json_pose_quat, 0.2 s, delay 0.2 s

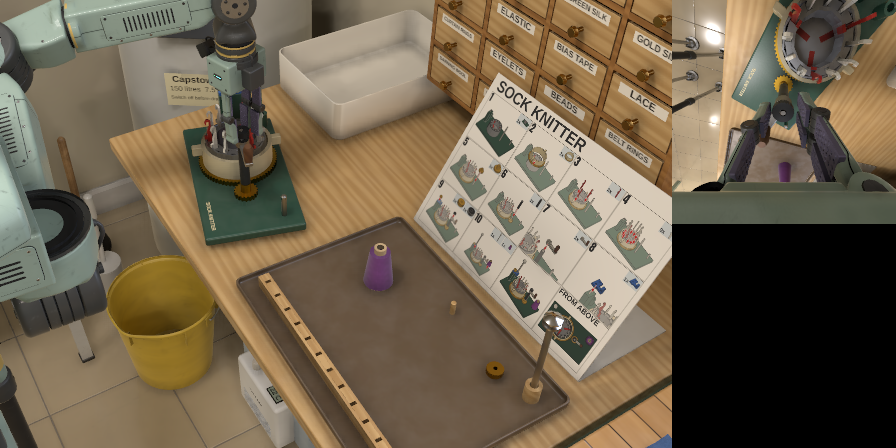R 603 275 172, 0 0 -100, 93 35 0, 33. Base. Camera 195 -811 1016, 35 64 -68, 88 -47 2
{"arm": {"position": [0.603, 0.275, 0.172], "rotation": [0.000, -0.568, -0.823, 0.001], "gripper": 0.033}, "base": [0.000, 0.000, 0.000]}

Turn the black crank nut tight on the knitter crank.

{"arm": {"rotation": [0.000, -0.444, -0.896, 0.001], "gripper": 0.000}, "base": [0.000, 0.000, -0.001]}
